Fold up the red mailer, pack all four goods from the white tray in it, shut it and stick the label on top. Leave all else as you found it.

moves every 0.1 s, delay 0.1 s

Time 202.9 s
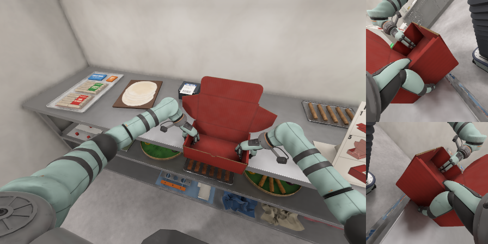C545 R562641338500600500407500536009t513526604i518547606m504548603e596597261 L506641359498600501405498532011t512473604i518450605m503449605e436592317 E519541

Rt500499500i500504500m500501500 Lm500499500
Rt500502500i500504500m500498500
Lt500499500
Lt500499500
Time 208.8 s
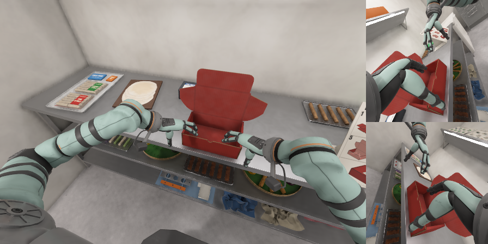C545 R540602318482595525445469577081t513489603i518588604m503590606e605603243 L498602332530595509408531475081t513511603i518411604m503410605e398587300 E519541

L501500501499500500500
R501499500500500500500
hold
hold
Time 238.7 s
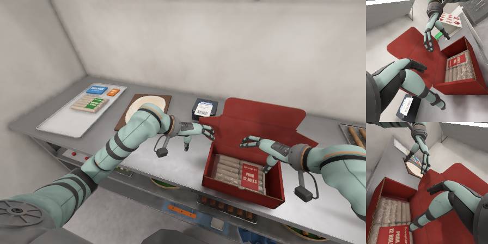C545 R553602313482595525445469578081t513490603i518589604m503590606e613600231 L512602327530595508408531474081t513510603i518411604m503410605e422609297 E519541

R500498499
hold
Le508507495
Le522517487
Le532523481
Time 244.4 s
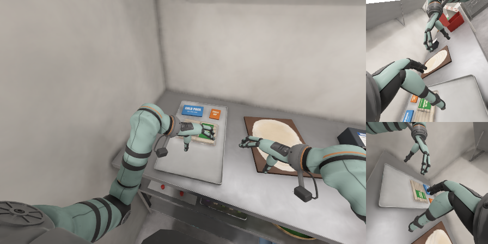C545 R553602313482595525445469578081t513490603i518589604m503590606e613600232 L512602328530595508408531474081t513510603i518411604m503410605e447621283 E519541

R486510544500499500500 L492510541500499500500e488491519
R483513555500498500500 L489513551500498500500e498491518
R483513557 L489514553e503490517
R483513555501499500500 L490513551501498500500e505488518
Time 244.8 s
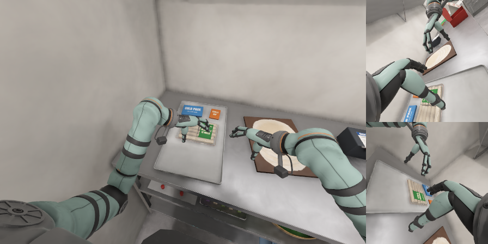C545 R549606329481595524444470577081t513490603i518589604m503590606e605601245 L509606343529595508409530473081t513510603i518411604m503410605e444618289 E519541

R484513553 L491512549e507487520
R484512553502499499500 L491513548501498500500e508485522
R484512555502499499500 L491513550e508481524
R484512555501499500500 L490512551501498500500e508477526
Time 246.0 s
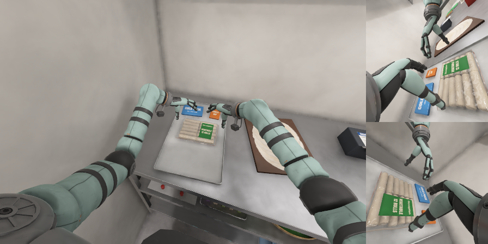C545 R536618374481595524441469574081t513490603i518589604m503590606e576588277 L502618384529595510410531470081t513510603i518411604m503410605e449603308 E519541

hold
hold
R502497497 L501497498
R502497497
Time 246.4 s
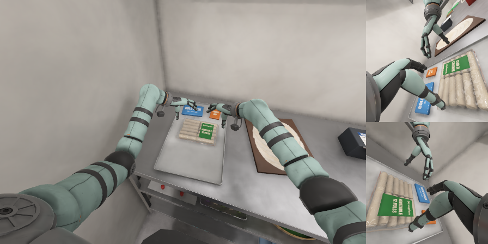C545 R536618374481595524441469574081t513490603i518589604m503590606e576588276 L502618384529595510410531470081t513510603i518411604m503410605e449603307 E519541

L501498499
L501498499
hold
R500498498
R501506500 L501507500
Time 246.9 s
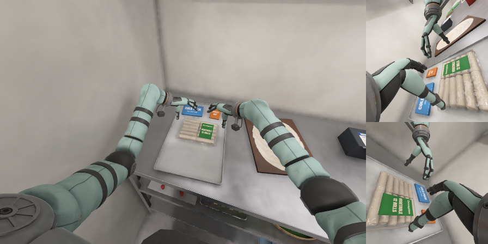C545 R536618374481595524441469574081t513490603i518589604m503590606e577588276 L503618384529595510410531470081t513510603i518411604m503410605e449603307 E519541

R502522504 L504522504500501500500
R502530506500501500500 L505530506
R502528505 L504529505
R501524502 L502524502
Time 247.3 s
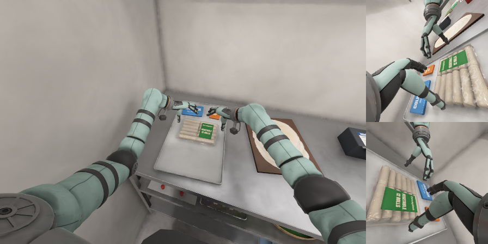C545 R537628376481595524441469575081t513490603i518589604m503590606e570588278 L504628386530595509410531470081t513510603i518411604m503410605e451602308 E519541

R501520499 L501519499500500501500
R498512498 L503513497
R494504499 L506504496
R492499500 L509499496
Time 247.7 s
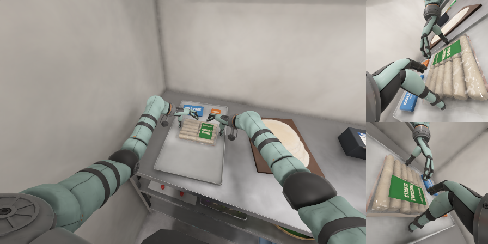C545 R537636377481595524441469575081t513490603i518589604m503590606e567587279 L505636386529595509409530470081t513510603i518411604m503410605e452602307 E519541

R490497500 L510498496
R493498500 L508498496
R496498499
R497492498t504506503 L503494498t504494503
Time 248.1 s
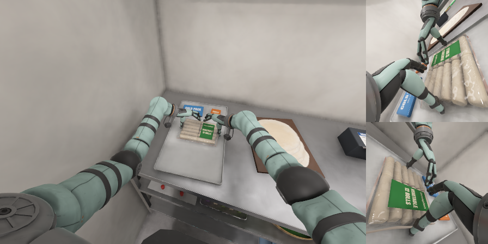C545 R534637378481595524441469575081t510484601i518589604m503590606e562583282 L508637385529595509409530471081t509516601i518411604m503410605e454603307 E519541

R498484497t505508504 L503486498t505493503
R500475496t506509504 L503476497t506491504
R501466493t507510504 L504467494t507490504
R504464484t507511505 L508465485500500499500t507489504
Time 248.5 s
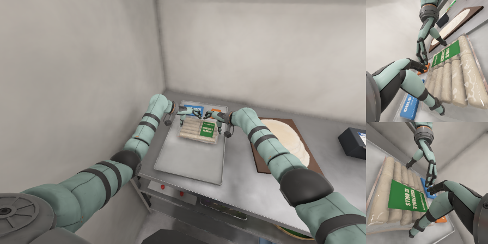C545 R534630378481595524441470575081t509484601i518589604m503590606e569586278 L508630385529595509409530471081t509516601i518411604m503410605e453602307 E519541

R509468470501502501500t508512505 L513467471500501499500t508488505
R513472460500503501500t508513505 L518470461500502500500t508487505e494513488
R514475456500502501500t508513505 L521473457500502500500t509487504e495511488
R514476456500502501500t509513505 L521475457499502499500t509486505e500510487
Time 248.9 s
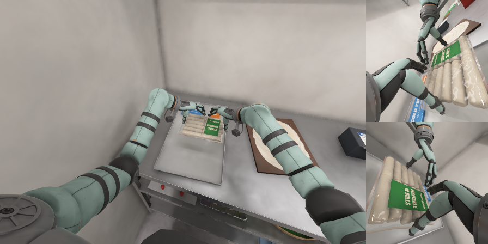C545 R538619367482595525442469576081t510486602i518589604m503590606e582594270 L512619375528595510409530472081t510515601i518411604m503410605e451607303 E519541

R514477457499502501500t510514505 L521477457499502499500t510485505e497508491
R514482456499502501500t510515505 L521482455499502499500e493507493
R515487454t510516505 L521487452t510484505
R515490452t511517505 L522490451t510483505
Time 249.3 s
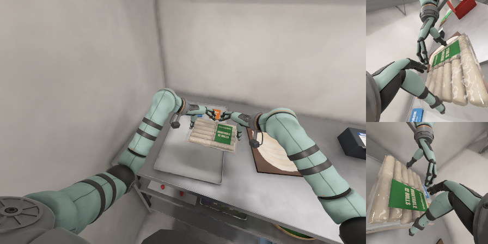C545 R546610349483595526444469577081t510486602i518589604m503590606e596599257 L520610357529595509408530475081t511515601i518411604m503410605e448611299 E519541

R516493450 L523492450t511482505e498508489
R516495450t511517504 L523494449e498507490
R516495451t511518504 L522495449t511481505e500506491
R515495451t511518504 L522494449t511481504e502504493
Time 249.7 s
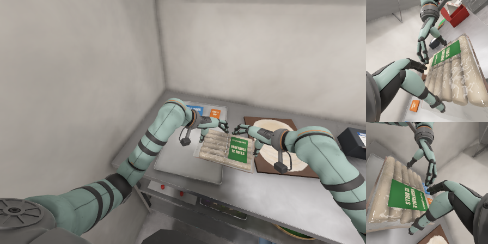C545 R555607325483595526444469577081t511487602i518589604m503590606e610601235 L529607334529595509408530476081t511513602i518411604m503410605e447616293 E519541

R515495452t511519504 L522494450e503502497
R510496462t512519504 L517495461e502500502
R502497481t512520505 L509497479t512481504e501499502
hold
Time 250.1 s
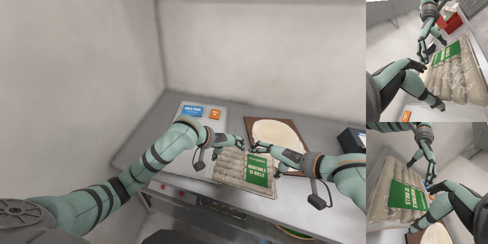C545 R562606309483595526444469577081t511487602i518589604m503590606e615599222 L536606318529595509408530476081t512512602i518411604m503410605e446616293 E519541

Rt512521505 Lt512480504
hold
Rt513522505 Lt512479505
hold
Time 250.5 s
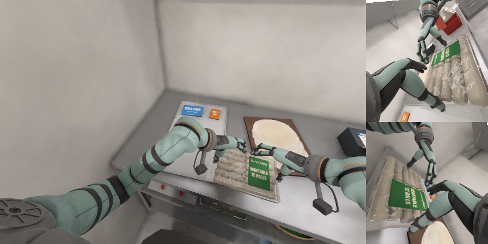C545 R562606308483595525444469577081t512488603i518589604m503590606e616599220 L536606317529595509408530476081t512513602i518411604m503410605e446616293 E519541

Rt513522504 Lt513478505
Lt514477505
Rt513522504 Lt514476505
Lt514476505
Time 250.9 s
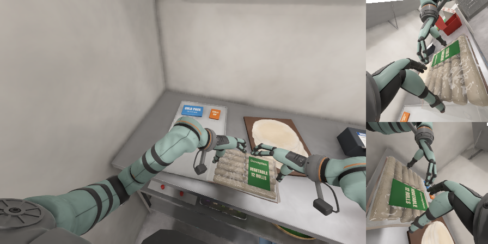C545 R562606308483595525444469577081t512488603i518589604m503590606e616599221 L536606317529595509408530477081t512513602i518411604m503410605e446616293 E519541

Rt514523504
Lt514477504
hold
Rt514524504 Lt514476504 B500499500
B500497500
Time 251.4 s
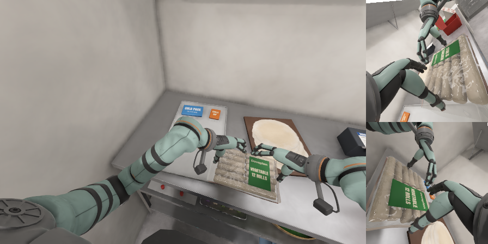C545 R562606308483595525444469577081t512488603i518589604m503590606e616599221 L536606317529595509408530477081t513511603i518411604m503410605e446616293 E519541

B500495500
Rt515525505 B500494500
B500492500
B500491500
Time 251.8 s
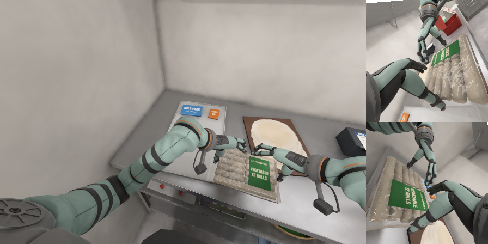C545 R562606308483595525444470577081t512487602i518589604m503590606e617599220 L536606317529595508408530477081t513511603i518411604m503410605e447615293 E519541

Rt515527505 B500491500
B500491500
Lt514475504 B499490500
Rt515526504 B499490500
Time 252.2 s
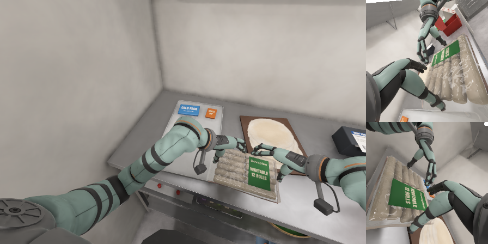C545 R562606308483595525444469577081t513488603i518589604m503590606e617599220 L536606317529595508407530477081t512512603i518411604m503410605e446615293 E519541

B500490500
Rt515524504 B500490500
B500491500
Lt514474504 B500492500
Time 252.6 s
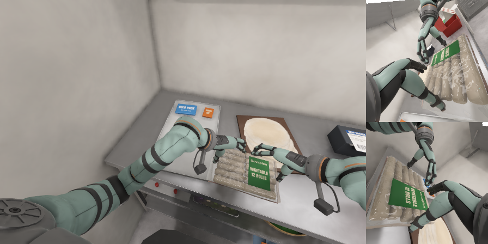C545 R562606308483595525444469577081t513489603i518589604m503590606e617599221 L536606317529595508407530477081t512512603i518411604m503410605e446615293 E519541

B500493500
B500495500
B500497500
B500498500
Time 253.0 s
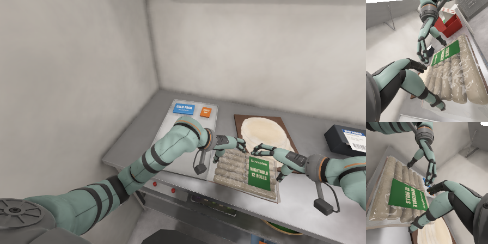C545 R562606308483595525444469577081t513488603i518589604m503590606e616599221 L536606317529595509407530477081t512511603i518411604m503410605e446615293 E519541

hold
B500499500
Lt515474504 B500497500
B500496500
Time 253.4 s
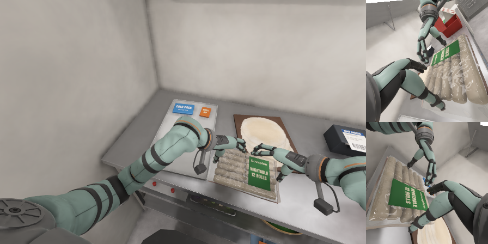C545 R563606308483595525443470577081t513488603i518589604m503590606e617599220 L536606317529595508407530477081t512511603i518411604m503410605e447615293 E519541

B500495500
B500493500
Lt515473504 B499492500
B499491500
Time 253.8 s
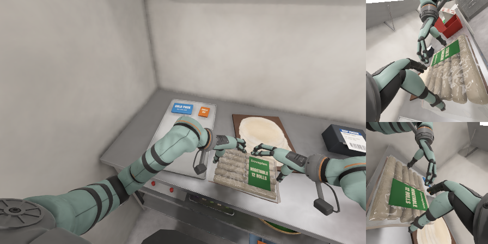C545 R562606308483595525444470577081t513488603i518589604m503590606e617599220 L536606317529595508407530477081t512511603i518411604m503410605e447615293 E519541

R494498499 B500490500
B500490500
B500490500
Rt514525504 B500490500
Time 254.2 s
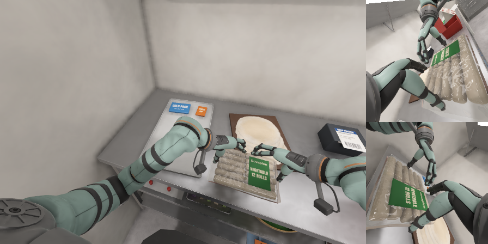C545 R562606308483595525444469577081t513488603i518589604m503590606e616599221 L536606317529595509407530477081t513511603i518411604m503410605e446615293 E519541

B500491500
B500491500
B500492500
B500493500
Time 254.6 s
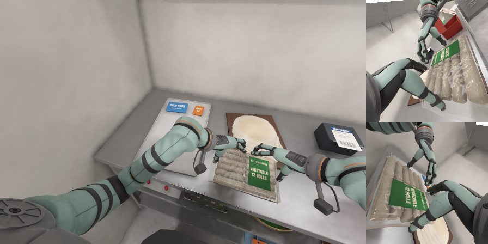C545 R562606308483595525444470577081t513488603i518589604m503590606e617599221 L536606317529595508407530477081t513511603i518411604m503410605e446615293 E519541

B499495500
B499496500
hold
hold
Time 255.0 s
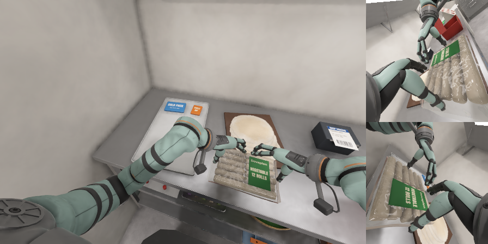C545 R562606308483595525444469577081t513488603i518589604m503590606e616599221 L536606317529595508407530477081t513511603i518411604m503410605e446615293 E519541

Rt515526504 B500499500
B500497500
B500496500
B500495500
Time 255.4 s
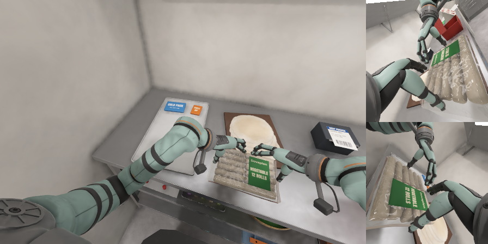C545 R563606308483595525443470577081t513489603i518589604m503590606e617599220 L536606317529595508407530477081t512511603i518411604m503410605e447615293 E519541

B500493500
B500491500
B500491500
Lt515474504 B500491500
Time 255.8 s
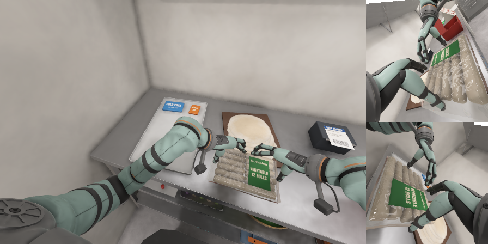C545 R563606308483595525443470577081t513489603i518589604m503590606e617599220 L536606317529595508407530477081t513511603i518411604m503410605e447615293 E519541

B500490500
B500490500
B500490500
B500490500
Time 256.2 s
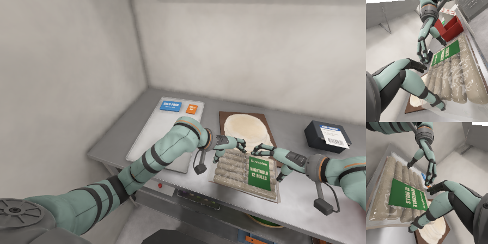C545 R562606308483595525444470577081t513489603i518589604m503590606e617599220 L536606317529595508407530477081t513511603i518411604m503410605e447615293 E519541

B499491500
B499493500
B500494500
B500495500
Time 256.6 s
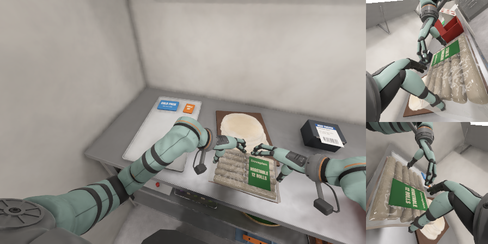C545 R562606308483595525444469577081t513489603i518589604m503590606e616599221 L536606317529595509407530477081t513511603i518411604m503410605e446615294 E519541

B500496500
hold
Lt516474504 B500499500
B500498500
